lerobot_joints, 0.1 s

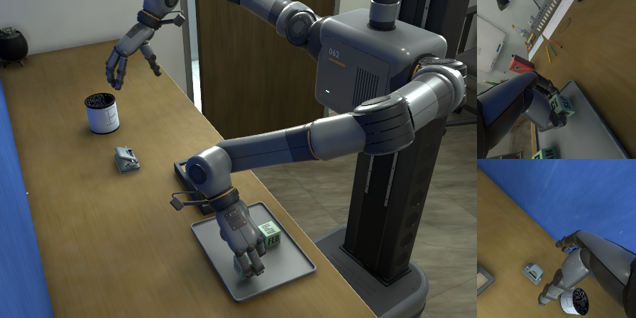R joints 32 101 -17 100 -86 66 -163, 544 -361 261, 0 0 -100, 100 0 0, 96, tips 17 -13 122, 29 106 123, 6 107 125, -18 107 121. L joints 94 40 -103 89 91 -101 142, 571 165 46, -25 3 -97, -13 -99 1, 34, tips 16 -20 123, 26 -71 125, 6 -71 124, -13 -40 62. Torso joints 528. Base. Camera 1001 771 836, -46 -68 -57, -82 57 -1
{"right_j1.pos": 32.1, "right_j2.pos": 101.0, "right_j3.pos": -17.1, "right_j4.pos": 99.8, "right_j5.pos": -86.0, "right_j6.pos": 66.1, "right_j7.pos": -162.7, "right_grip.pos": 100, "right_thumb_x.pos": 16.8, "right_thumb_y.pos": -12.7, "right_thumb_z.pos": 121.9, "right_index_x.pos": 29.1, "right_index_y.pos": 106.0, "right_index_z.pos": 123.5, "right_middle_x.pos": 5.6, "right_middle_y.pos": 107.0, "right_middle_z.pos": 124.6, "right_ring_x.pos": -18.0, "right_ring_y.pos": 106.8, "right_ring_z.pos": 121.1, "left_j1.pos": 93.8, "left_j2.pos": 40.2, "left_j3.pos": -102.9, "left_j4.pos": 89.5, "left_j5.pos": 91.5, "left_j6.pos": -100.9, "left_j7.pos": 142.3, "left_grip.pos": 36, "left_thumb_x.pos": 16.4, "left_thumb_y.pos": -20.4, "left_thumb_z.pos": 123.4, "left_index_x.pos": 25.7, "left_index_y.pos": -71.2, "left_index_z.pos": 124.8, "left_middle_x.pos": 5.6, "left_middle_y.pos": -71.3, "left_middle_z.pos": 124.2, "left_ring_x.pos": -13.2, "left_ring_y.pos": -40.4, "left_ring_z.pos": 62.5, "t1.pos": 527.8, "forward.pos": 0.0, "left.pos": 0.0, "turn_left.pos": 0.0}

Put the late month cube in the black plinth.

{"right_j1.pos": 32.2, "right_j2.pos": 101.1, "right_j3.pos": -17.0, "right_j4.pos": 99.7, "right_j5.pos": -85.8, "right_j6.pos": 66.3, "right_j7.pos": -162.8, "right_grip.pos": 100, "right_thumb_x.pos": 16.8, "right_thumb_y.pos": -12.7, "right_thumb_z.pos": 121.9, "right_index_x.pos": 29.1, "right_index_y.pos": 105.9, "right_index_z.pos": 123.5, "right_middle_x.pos": 5.6, "right_middle_y.pos": 107.0, "right_middle_z.pos": 124.6, "right_ring_x.pos": -18.0, "right_ring_y.pos": 106.8, "right_ring_z.pos": 121.1, "left_j1.pos": 99.1, "left_j2.pos": 38.8, "left_j3.pos": -101.3, "left_j4.pos": 95.3, "left_j5.pos": 90.8, "left_j6.pos": -102.0, "left_j7.pos": 139.0, "left_grip.pos": 21, "left_thumb_x.pos": 19.4, "left_thumb_y.pos": -43.9, "left_thumb_z.pos": 117.5, "left_index_x.pos": 24.7, "left_index_y.pos": -58.1, "left_index_z.pos": 121.8, "left_middle_x.pos": 5.6, "left_middle_y.pos": -58.4, "left_middle_z.pos": 120.4, "left_ring_x.pos": -13.2, "left_ring_y.pos": -40.4, "left_ring_z.pos": 59.5, "t1.pos": 525.7, "forward.pos": -0.1, "left.pos": 0.0, "turn_left.pos": 0.0}
